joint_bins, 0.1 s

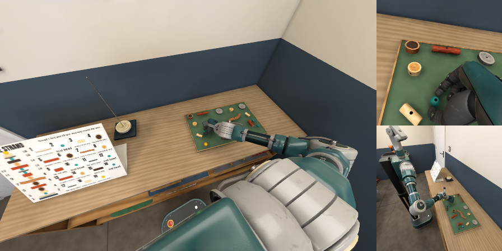R joints -13 64 -21 110 14 -40 93, 447 -328 24, 21 31 -93, 83 -55 0, 11, tips 15 28 125, 16 65 126, 6 44 74, -10 40 66, -21 39 60. Torso joints 728. Base. Head -28 55. Camera 115 -39 688, 51 -26 -82, -46 -89 0

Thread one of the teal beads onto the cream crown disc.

128 128 128 128 128 128 128 27 128 130 128 128 126 128 128 128 128 128 128 128 128 128 128 128 128 128 128 128 128
